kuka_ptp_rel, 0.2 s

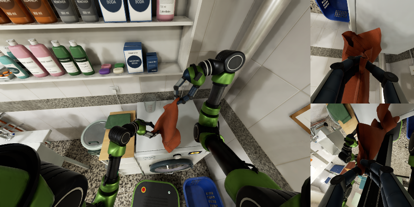R joints 2 45 118 97 -111 -167, 433 -64 1351, -42 49 -76, -23 -87 -43, 0, tips 0 -3 146, 12 4 147, -12 7 148. L joints -10 -16 145 19 -71 -134, 407 27 1090, 16 -77 -62, 98 21 -1, 0, tips 0 10 146, 12 -6 147, -12 -5 148. Torso joints 670. Base. Head 5 48. Camera 112 7 1674, 66 6 -75, 9 -100 0

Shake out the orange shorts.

; hold
